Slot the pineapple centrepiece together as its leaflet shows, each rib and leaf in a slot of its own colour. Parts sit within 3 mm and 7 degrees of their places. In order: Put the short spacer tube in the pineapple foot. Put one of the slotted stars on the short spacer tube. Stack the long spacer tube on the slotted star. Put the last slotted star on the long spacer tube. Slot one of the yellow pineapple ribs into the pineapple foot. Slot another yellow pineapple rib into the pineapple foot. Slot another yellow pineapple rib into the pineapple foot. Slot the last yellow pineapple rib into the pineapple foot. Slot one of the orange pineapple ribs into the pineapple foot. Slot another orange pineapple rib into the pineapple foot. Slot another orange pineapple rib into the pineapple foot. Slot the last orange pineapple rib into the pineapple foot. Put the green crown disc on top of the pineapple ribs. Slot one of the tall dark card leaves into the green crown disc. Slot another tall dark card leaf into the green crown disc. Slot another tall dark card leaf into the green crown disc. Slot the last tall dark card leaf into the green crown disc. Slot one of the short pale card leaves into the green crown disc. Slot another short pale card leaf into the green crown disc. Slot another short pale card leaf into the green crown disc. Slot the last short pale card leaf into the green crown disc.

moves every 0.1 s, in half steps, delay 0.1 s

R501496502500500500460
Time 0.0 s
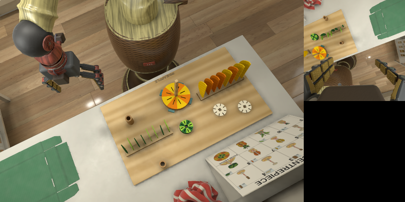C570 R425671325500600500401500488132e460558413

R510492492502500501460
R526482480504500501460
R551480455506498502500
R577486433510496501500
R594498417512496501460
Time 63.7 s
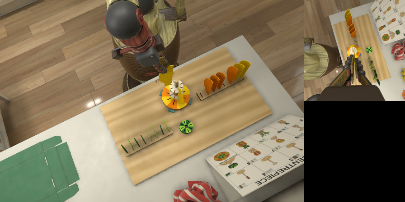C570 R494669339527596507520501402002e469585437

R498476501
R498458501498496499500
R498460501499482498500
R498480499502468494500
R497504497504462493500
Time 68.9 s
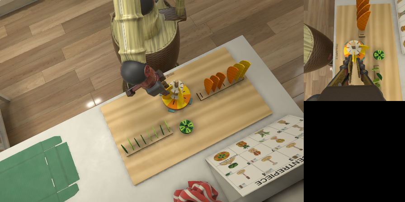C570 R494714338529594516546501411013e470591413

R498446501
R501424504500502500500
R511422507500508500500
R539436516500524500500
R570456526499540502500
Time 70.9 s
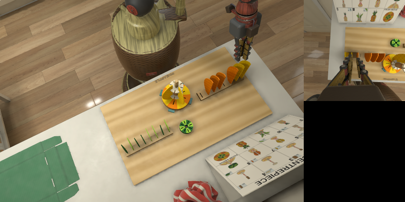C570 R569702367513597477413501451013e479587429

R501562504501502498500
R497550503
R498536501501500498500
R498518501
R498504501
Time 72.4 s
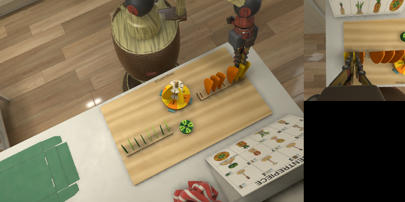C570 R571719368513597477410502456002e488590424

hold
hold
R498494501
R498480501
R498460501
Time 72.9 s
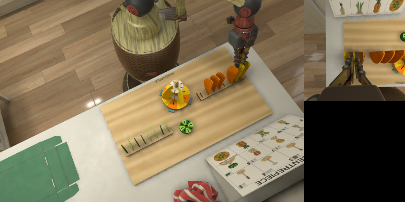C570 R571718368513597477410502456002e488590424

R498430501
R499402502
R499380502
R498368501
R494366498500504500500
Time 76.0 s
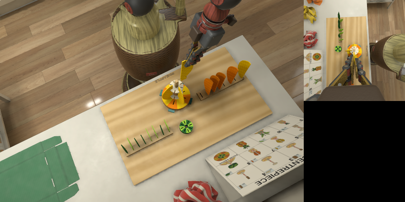C570 R517678350475596488456500590002e468585435

hold
R499516502
R499532502
R499536502
R497528503
R497524503
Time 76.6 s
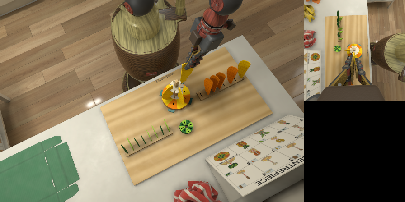C570 R518683350475596488456499590002e470586433

R497524503
R498540501
R498560501
R498570501
R499568502
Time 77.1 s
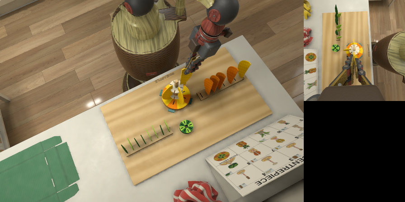C570 R518694350475596489456499590002e472587430

R497560503
R497552503
R497538503
R497524503
R497510503
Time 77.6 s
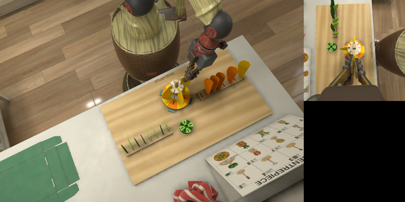C570 R518710350475596488456499590002e477589425

hold
hold
hold
hold
hold
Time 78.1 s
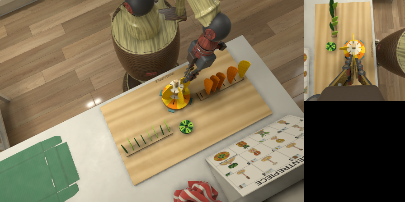C570 R517712350475596488456500590002e477589425

hold
R498498499
R498504499
R499508502
R499514504
R497518503
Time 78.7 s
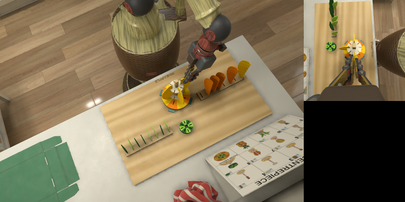C570 R518713350475596488456499590002e478589424

R498516501
R498510501
hold
hold
R498500501501500498510
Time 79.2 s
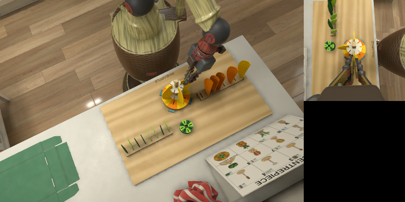C570 R518717350475596488456500590002e479590423

R498500501501500498507
hold
hold
hold
hold
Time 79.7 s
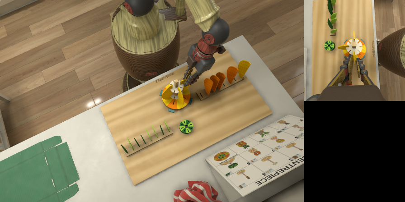C570 R518717350476596488456500590016e479590422

hold
hold
hold
R498472501
R498444501
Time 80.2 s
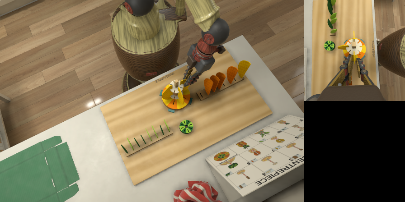C570 R518717350476596489456500590013e479590423

R499422502
R503418505500496500500
R530438512500476500500
R559464520500454500500
R582482528499438502500
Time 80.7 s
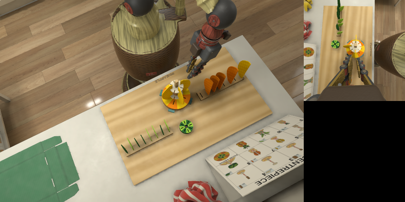C570 R522700352478596485445500584013e473587430

R591488532500430500500
R594494535501428498500
R595496533501426496500
R595498533501426496500
R597500534501426498500
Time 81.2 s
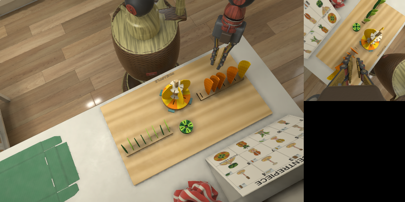C570 R547698360491596474406500534013e474587431

R596504536501426498500
R594506535503426497500
R588510533503432497500
R577518529501440496500
R553538520501458496500
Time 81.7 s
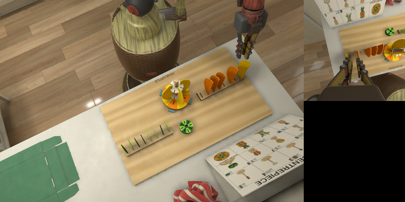C570 R571700369508596475404500471013e481588429

R528556511501476496500
R509564506501490498500
R499562504
R497548503
R497532503501500498500
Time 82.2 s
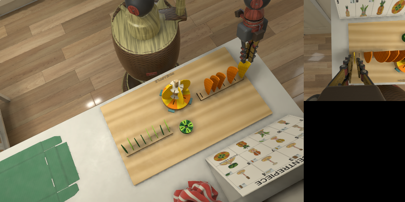C570 R577715371512597477410501456013e489590425

R498514501
R496504501
hold
hold
R498496501500500500487
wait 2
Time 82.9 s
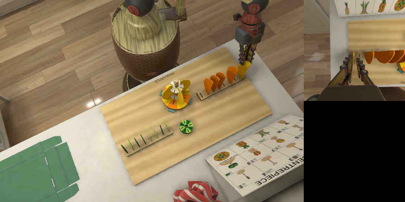C570 R577719371513597477410502456013e491591424

hold
hold
hold
hold
hold
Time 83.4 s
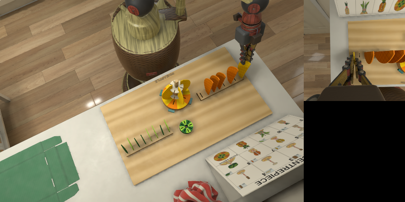C570 R577719371513597477410502456002e491591424

hold
hold
R498494501
R498478501498500501500
R498454501
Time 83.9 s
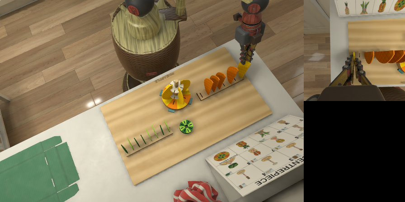C570 R577718371513597477410502456002e491591424

R498420501
R498394501
R499374502499500502500
R499364502
R496362501
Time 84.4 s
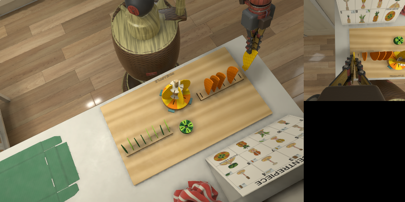C570 R577694371512596476410501456002e482588428

R484366498
R451380491
R417398486
R387422481
R373440479
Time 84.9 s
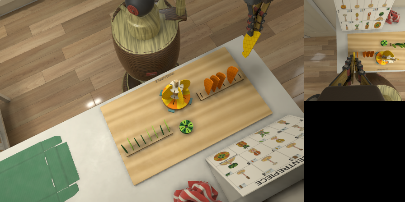C570 R565663368513596476411501455002e468585435

R367456478
R365468477
R363478477
R362484476
R361490478
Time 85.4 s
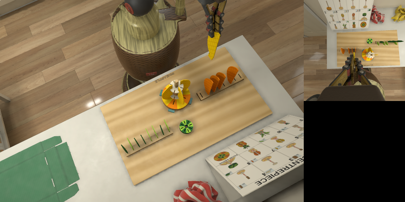C570 R530655362514596477411502455002e451587452

R367496480
R383504482
R405516485
R440548491
R474576497
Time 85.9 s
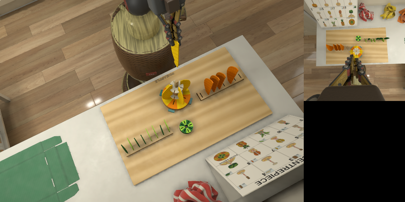C570 R501656357514596476411502455002e455590469

R492586500
R498578501
R498558501
R497538503
R497516503
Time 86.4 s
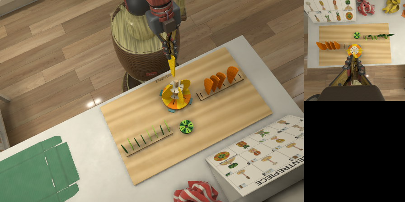C570 R500676356512596476410500456002e456591468

hold
hold
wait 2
R498516501
R498532501
R497536503
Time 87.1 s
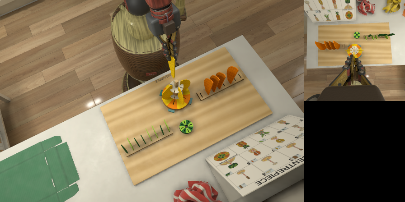C570 R500679356512596476410500456002e456591468

R497528503
R497524503
R498524501
R498540501
R496558501
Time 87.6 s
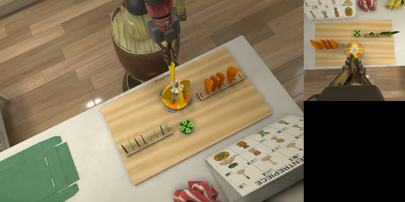C570 R500688356512596476410500456002e457591466

R498570501
R497568503
R497562503
R497552503
R497538503
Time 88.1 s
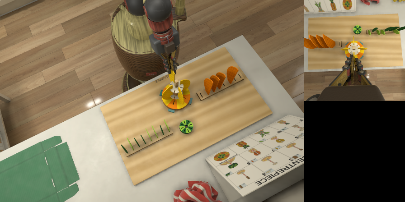C570 R500705356512596477410500456002e460591459

R497524503
R498510501
hold
hold
R498498501
R498500501
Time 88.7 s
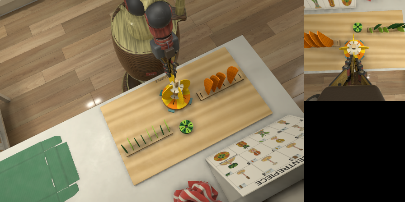C570 R500712356512596476410500456002e461591456

R498504501
R498508501
R498514501
R498518501
R498516501
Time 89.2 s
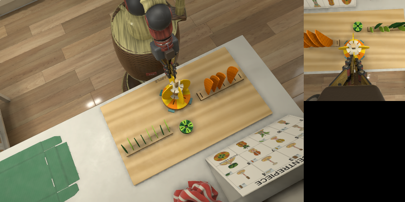C570 R500715356512596476410500456002e462590454

R498508501
hold
hold
R498500501500500500510
R498500501500500500507
hold
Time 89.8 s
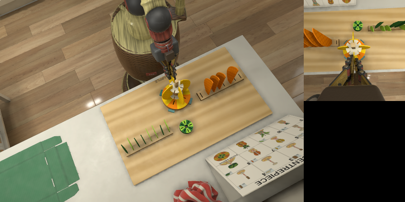C570 R500717356512596476410500456002e462591452

hold
hold
hold
hold
hold
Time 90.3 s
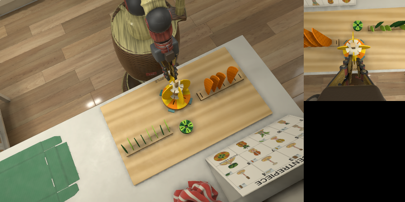C570 R500717356512596476410500456013e462591452

R499472502501500498500
R499446502503500497500
R499422502
R508418500
R543432495
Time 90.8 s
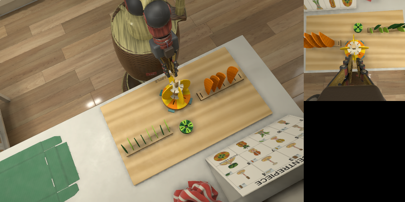C570 R500708356513596477410502456013e461591458

R582454488
R611478486
R624494483
R621510486
R606524491
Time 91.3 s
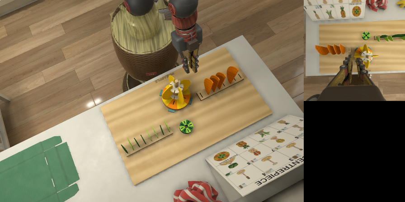C570 R522698353512597477410501456013e460588447

R567546497
R533564500
R510568503
R499560502
R498546501
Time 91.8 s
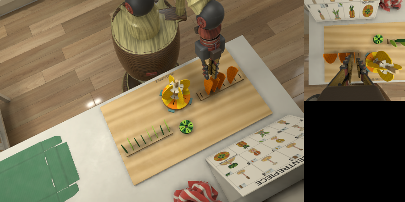C570 R538711352512597478410501456013e471588433

R497532503
R497514503
hold
hold
R498498501
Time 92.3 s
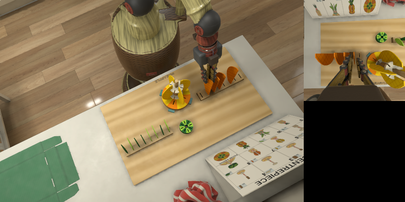C570 R538719352513597477410502456013e473589430

R499498502500500500487
hold
hold
hold
hold
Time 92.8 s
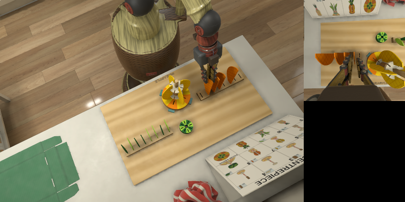C570 R538719352513597478410502456013e473589429

hold
hold
hold
hold
hold
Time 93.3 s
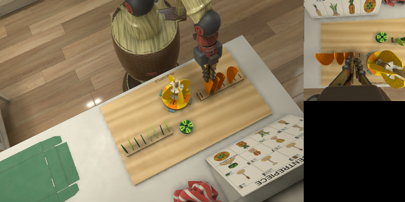C570 R538719352513597478410502456002e473589429

R498494501
R498480501
R498460499
R498430499
R498404501
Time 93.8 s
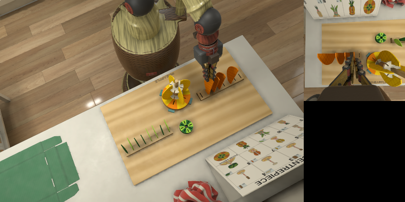C570 R538715352513597477410502456002e472589431

R494386500500494500500
R490380497500484500500
R482384489500468500500
R471396484499450502500
R462412480499434502500
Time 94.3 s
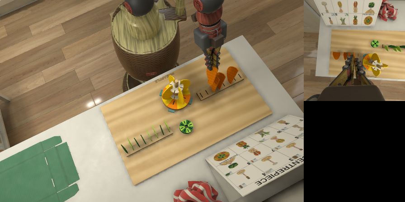C570 R536687351516596479417502445002e463587442

R456428478499422502500
R452444477499416502500
R450454477499414502500
R450464477499412502500
R450470477500410500500
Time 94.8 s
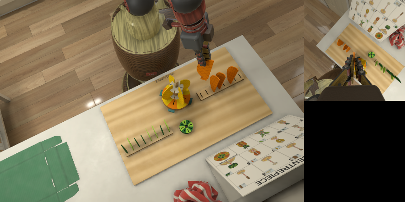C570 R526669345526596494472502404002e465585442

R448476476500410500500
R448482476498410499500
R448486478498410499500
R448490478499410502500
R448496478499412502500
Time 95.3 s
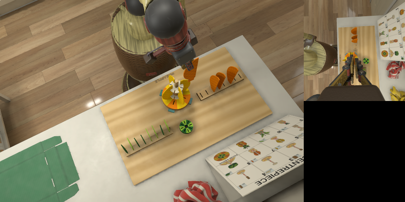C570 R513663338524596514551500414002e470585429

R452504479500416500500
R459514483500432500500
R470526488500450500500
R483546495500472500500
R492558500
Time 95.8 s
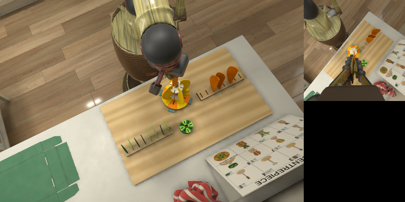C570 R502666332510596526593500464002e473586416

R495550503
R498530501498500501500
R497514503
hold
hold
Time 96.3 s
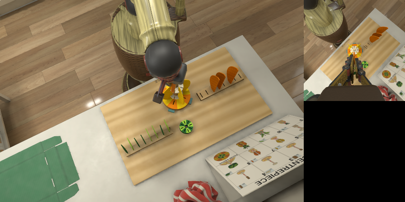C570 R502678332508596526595501468002e473587414

hold
R498514501
R498530501
R498534501
R498528501
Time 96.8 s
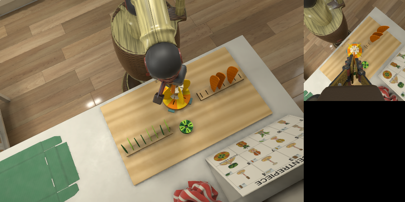C570 R501681332508596526595501468002e474588413

R497524503
R497526503
R497542503
R499560502
R499568502
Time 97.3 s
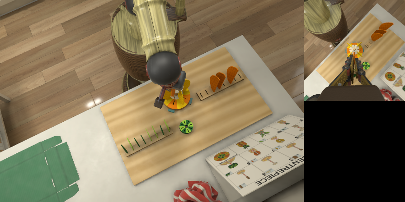C570 R501690332508596525595500468002e474589411

R498566501
R497562503
R497552503
R497538503
R497524503
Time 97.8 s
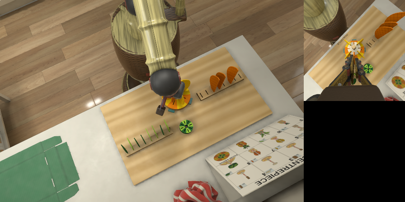C570 R502708332508596526595501468002e476592404

R498510501
hold
hold
R498498501
R498500501
R498504501
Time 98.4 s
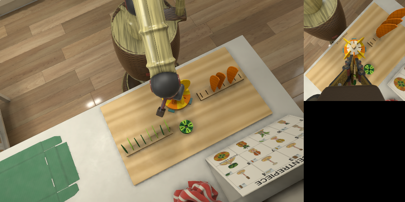C570 R502712332508596525595500468002e476593403

R497508503
R497514503
R499518502
R499516502
R498508501
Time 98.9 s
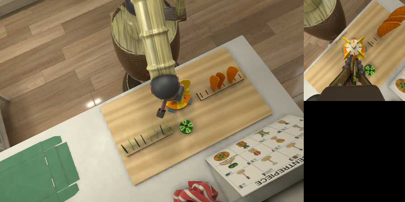C570 R502716332508596525595500468002e476594401

hold
R498498501
hold
hold
R498498501500500500510
R498498501500500500507
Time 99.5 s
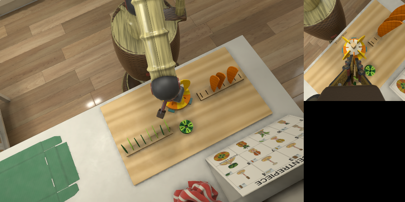C570 R502716332508596526595500468002e476594400

hold
hold
hold
hold
hold
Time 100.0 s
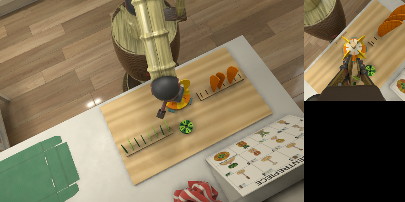C570 R502717332508596526595501468013e477594400

hold
R498474501
R498450501
R498426501
R501422504501504498500
R518438511500528500500
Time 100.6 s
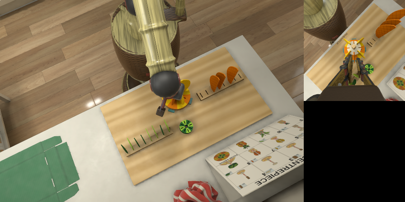C570 R502708332508596525595500468013e476592405

R536466522500556500500
R549484527502576501500
R552490530502584501500
R554494531500588500500
R556494531501590498500
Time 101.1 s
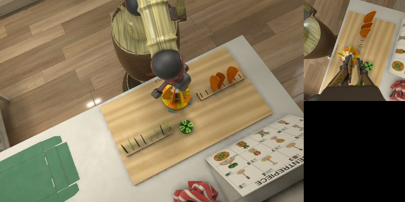C570 R511699337519596518567501426013e474589416

R556496531501590498500
R554498531501590498500
R553502528501588498500
R553502528501584498500
R551504528501580498500
